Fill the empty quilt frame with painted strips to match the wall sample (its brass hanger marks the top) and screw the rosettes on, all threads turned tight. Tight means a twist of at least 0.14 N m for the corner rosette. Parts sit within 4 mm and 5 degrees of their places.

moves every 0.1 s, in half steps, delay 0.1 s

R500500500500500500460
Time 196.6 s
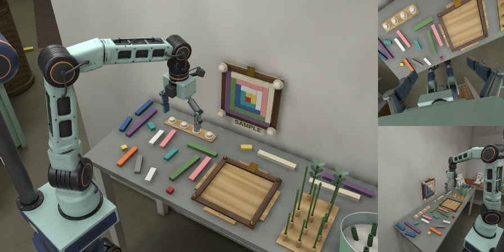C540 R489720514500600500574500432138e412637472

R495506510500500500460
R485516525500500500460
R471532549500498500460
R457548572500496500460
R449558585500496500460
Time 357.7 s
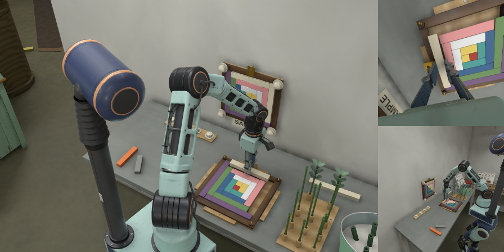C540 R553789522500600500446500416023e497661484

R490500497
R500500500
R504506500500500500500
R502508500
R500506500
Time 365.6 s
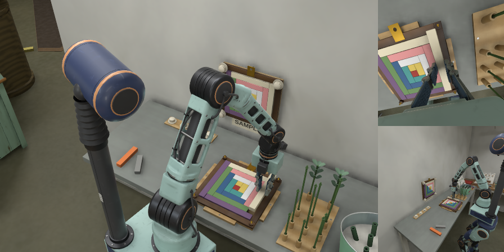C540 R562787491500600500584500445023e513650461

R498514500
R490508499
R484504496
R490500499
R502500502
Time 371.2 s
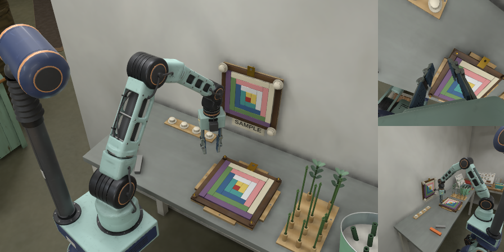C540 R515777544499600499594501533044e469654490

R499500588502408498500
R501500589502410498500
R501502593502408500500
R501508595500410500500e526554545
R500516597502418500500e521562550
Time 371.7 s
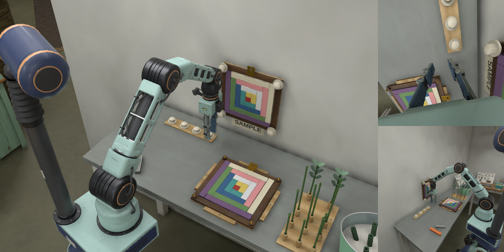C540 R516778568500600499535501594044e477667501

R499526590502430500500
R501530554502456498500
R500528522502480498500
R499516506
hold
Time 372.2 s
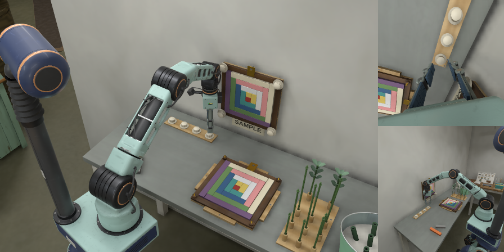C540 R515785581500600500499500600044e481678509

R500502498
hold
hold
hold
hold
R498514500500500500496
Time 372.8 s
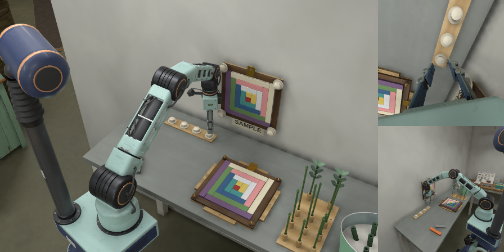C540 R515785581500600500500500600044e481678508

R496530500
R496536498
R498532498
R500522500
R500514500502500500478
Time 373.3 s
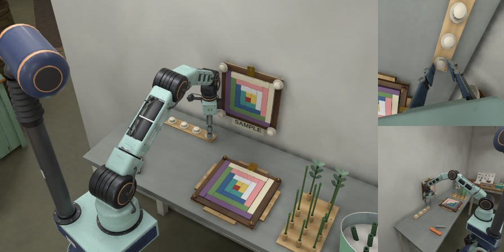C540 R515793581500600500500500600040e482681510

R500506500
hold
hold
hold
R500500500
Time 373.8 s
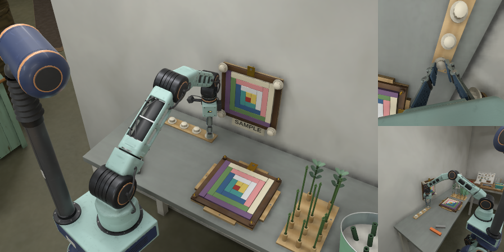C540 R515793581500600501500499600026e482681510

R500498500
R500488500
R500474498
R503450490498496502500
R507434475498490502500
R516444439500476500500
